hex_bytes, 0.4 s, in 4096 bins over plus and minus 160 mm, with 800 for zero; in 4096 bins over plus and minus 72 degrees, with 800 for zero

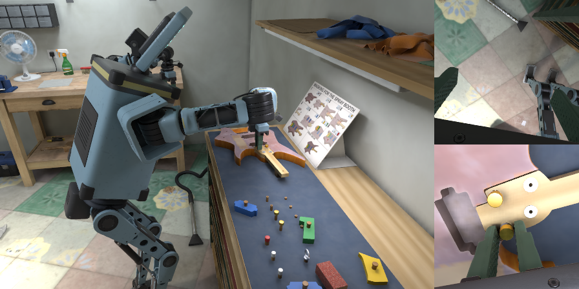R 175 638 1212, 1 100 0, 21 0 -98, 20. L -270 521 1644, 1 100 1, 50 0 -87, 110. Base. Camera 711, -1 46 89, 100 2 0

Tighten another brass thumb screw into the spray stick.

7FB80680180180627ED18800800800800800800000800800800
